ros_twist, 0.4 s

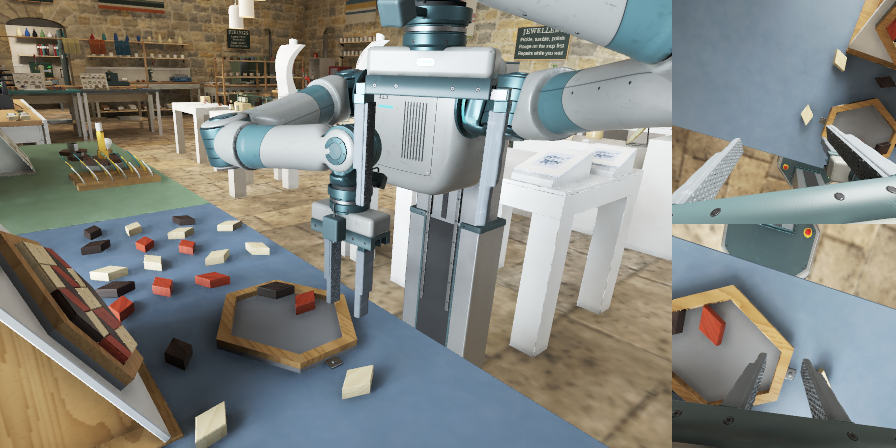R 455 201 87, 0 0 -100, -11 99 0, 53. L 509 382 314, 0 -1 -100, 40 -92 0, 128. Base. Camera 897 699 458, -60 -73 -33, -77 63 2

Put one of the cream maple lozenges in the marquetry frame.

right_twist: {linear: {x: -0.002, y: 0.003, z: 0.000}, angular: {x: 0.00, y: 0.00, z: 0.00}}
right_gripper: {position: 0.053}
left_twist: {linear: {x: -0.003, y: 0.004, z: 0.000}, angular: {x: 0.00, y: 0.00, z: 0.00}}
left_gripper: {position: 0.128}
cmd_vel: {linear: {x: 0.068, y: 0.182}, angular: {z: 0.373}}
